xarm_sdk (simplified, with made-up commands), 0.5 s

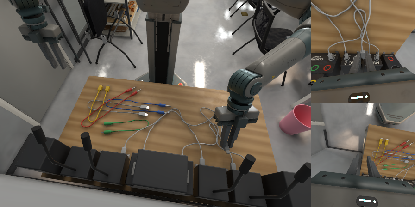R 497 -401 205, 17 0 -99, 0 100 0, 30. L 719 327 101, 42 9 -90, -21 98 1, 17. Base. Camera 933 80 693, -52 -7 -85, -13 99 0
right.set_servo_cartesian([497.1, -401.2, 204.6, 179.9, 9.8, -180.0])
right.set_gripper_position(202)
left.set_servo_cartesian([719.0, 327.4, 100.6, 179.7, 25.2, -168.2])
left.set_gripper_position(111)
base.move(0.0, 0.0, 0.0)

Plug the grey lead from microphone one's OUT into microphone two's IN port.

right.set_servo_cartesian([497.4, -401.7, 204.2, 179.8, 9.8, -180.0])
left.set_servo_cartesian([762.8, 296.2, 54.0, 179.9, 25.8, -180.4])
left.set_gripper_position(0)
base.move(-0.1, 0.0, 0.0)
